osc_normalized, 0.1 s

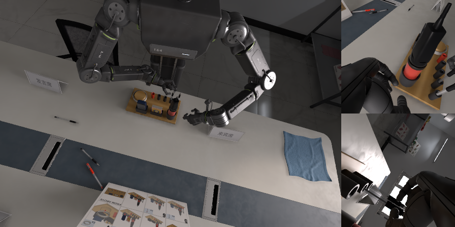R 139 48 122, 80 55 -24, -57 82 -1, 8, tips 15 24 90, 15 52 92, 5 37 57, -8 35 51, -18 34 46. L 260 142 151, -69 -13 -71, -51 78 36, 11, tips 14 -23 90, 15 -56 91, 5 -36 62, -8 -33 56, -17 -33 50. Base. Camera 623 -45 935, -40 10 -91, -7 99 14

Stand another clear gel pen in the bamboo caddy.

[-0.022, -0.059, 0.046, 0.005, 0.013, -0.042, 0.72, -0.001, 0.008, 0.002, 0.000, 0.000, 0.000, 0.000, 0.000, 0.007, 0.000, 0.000, 0.007, 0.000, 0.000, 0.000, 0.000, 0.000, 0.000, 0.000, 0.000, 0.000, 0.73, 0.000, 0.000, 0.000, 0.000, 0.000, 0.000, 0.000, 0.000, 0.000, 0.000, 0.000, 0.000, 0.000, 0.000, 0.000, 0.000, 0.000, 0.000]
